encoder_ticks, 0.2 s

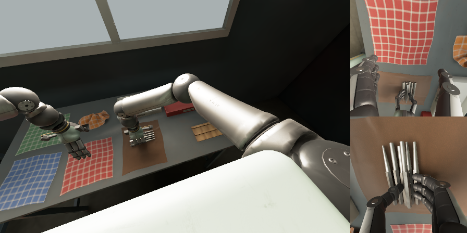R joints 81 -8 -113 68 -66 -4 -12, 505 89 854, 6 0 -100, -100 0 -6, 20, tips 0 -20 145, 23 17 146, 0 18 146, -23 17 146. L joints 110 54 -126 106 -67 5 -41, 498 340 986, 1 0 -100, 100 0 1, 126, tips 0 76 145, 23 -74 147, 0 -74 147, -23 -74 147. Torso joints 829. Base. Head -18 54. Camera 125 -20 1546, 56 -18 -81, -31 -95 0
2967,1958,764,2823,1299,2000,1911,20,0,-20,145,23,17,146,0,18,146,-23,17,146,3296,2666,611,3257,1280,2104,1587,126,0,76,145,23,-74,147,0,-74,147,-23,-74,147,829,0,0,2048,1842,2661

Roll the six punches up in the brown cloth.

2968,1958,765,2824,1299,2000,1911,20,0,-20,144,23,17,146,0,18,146,-23,18,146,3296,2666,611,3257,1280,2104,1587,126,0,76,145,23,-74,147,0,-74,147,-23,-74,147,829,0,0,2048,1842,2661
